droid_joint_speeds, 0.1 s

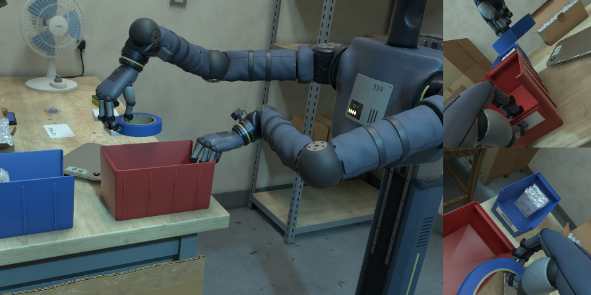R joints 79 34 -57 73 65 -86 15, 665 -224 173, -18 -5 -98, 94 28 -18, 11, tips 16 34 124, 24 60 125, 7 60 125, -10 43 56, -22 41 51. L joints 68 -8 -95 96 8 -104 97, 486 -155 59, 41 1 -91, -91 -1 -41, 0, tips 15 -37 124, 23 -52 125, 6 -52 125, -10 -43 56, -22 -42 51. Torso joints 671. Camera 966 839 546, -45 -82 -35, -89 44 10

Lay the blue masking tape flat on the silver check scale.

[-0.07, 0.12, 0.08, -0.49, 0.06, 0.22, -0.59, 1.00, 0.000, 0.000, 0.000, 0.000, 0.000, 0.000, 0.000, 0.000, 0.000, 0.000, 0.000, 0.000, 0.000, 0.000, 0.000, 0.00, 0.00, 0.00, 0.00, 0.00, 0.00, 0.00, 1.00, 0.000, 0.000, 0.000, 0.000, 0.000, 0.000, 0.000, 0.000, 0.000, 0.000, 0.000, 0.000, 0.000, 0.000, 0.000, 0.000]
